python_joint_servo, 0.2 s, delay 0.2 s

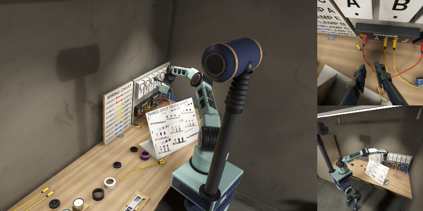R joints 48 65 34 48 -15 65 -63, 653 -339 194, 26 17 -95, 57 -82 0, 25. Torso joints 424. Base. Camera -352 870 1036, 55 -68 -48, -74 -67 10
arm.servo_j([0.840, 1.131, 0.598, 0.835, -0.269, 1.138, -1.105])
arm.gripper.move(0.025)
torso.move(0.424)
base.move(0.000, 0.000, 0.000)

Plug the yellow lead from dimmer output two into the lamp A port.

arm.servo_j([0.766, 1.082, 0.547, 0.846, -0.367, 1.265, -1.193])
